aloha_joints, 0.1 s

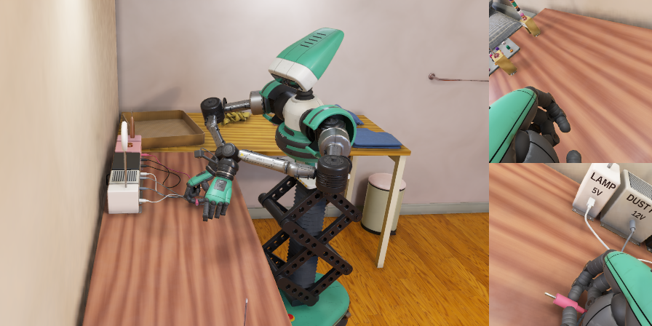R joints 85 29 -102 113 32 -80 114, 474 -4 14, 5 17 -98, 96 -28 0, 0, tips 18 35 105, 19 56 107, 6 44 63, -10 42 56, -22 42 51. L joints 86 66 -81 115 46 -93 111, 531 315 134, 15 -9 -98, -50 -87 0, 12, tips 17 -28 107, 18 -66 108, 6 -43 74, -10 -41 66, -22 -39 59. Torso joints 218. Base. Camera 950 1600 893, -35 -85 -38, -93 36 7
[1.509, 1.152, -1.416, 2.010, 0.807, -1.630, 1.936, 0.13, 0.017, -0.028, 0.107, 0.018, -0.066, 0.108, 0.006, -0.043, 0.074, -0.010, -0.041, 0.066, -0.022, -0.039, 0.059, 1.484, 0.509, -1.783, 1.965, 0.563, -1.401, 1.995, 0.00, 0.018, 0.035, 0.105, 0.019, 0.056, 0.107, 0.006, 0.044, 0.063, -0.010, 0.042, 0.056, -0.022, 0.042, 0.051, 0.218, 0.000, 0.000, 0.000]

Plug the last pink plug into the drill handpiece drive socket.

[1.511, 1.151, -1.415, 2.011, 0.808, -1.633, 1.936, 0.13, 0.017, -0.027, 0.107, 0.018, -0.066, 0.108, 0.006, -0.044, 0.074, -0.010, -0.041, 0.066, -0.021, -0.039, 0.059, 1.525, 0.627, -1.747, 2.068, 0.608, -1.432, 1.972, 0.00, 0.018, 0.044, 0.102, 0.020, 0.048, 0.104, 0.006, 0.044, 0.063, -0.010, 0.043, 0.056, -0.021, 0.042, 0.051, 0.217, 0.000, 0.000, 0.000]
